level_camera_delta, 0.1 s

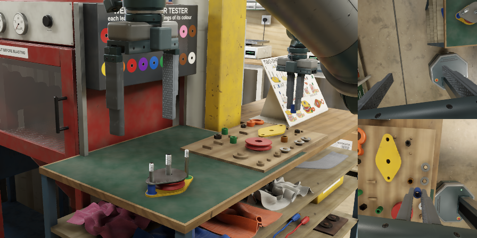R 402 329 1487, 1 100 1, 71 0 -70, 19. L -56 191 739, 0 100 0, 58 0 81, 128. Base. Camera 474, 0 25 97, 100 -2 0

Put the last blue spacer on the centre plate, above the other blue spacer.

R435500440499499501491 L500500500500500500500 B500500500
